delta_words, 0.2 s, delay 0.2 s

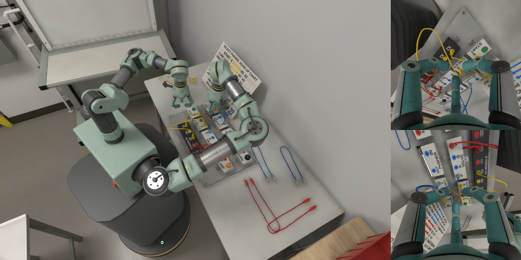R 101 785 668, 0 100 0, -95 0 30, 30, tips 0 -23 147, 20 12 147, -20 12 146. L -70 860 767, 0 100 -1, -13 1 99, 29, tips 0 22 133, 19 -11 133, -20 -11 133. Base. Camera 1044, 0 82 57, 100 0 0

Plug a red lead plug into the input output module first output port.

R left 2 away 3 tipaway 0 close 1t500500500i500500500m500500500 L left 1 down 1 away 3 tipaway 0 close 1t500500500i500500500m500500500 B490466480
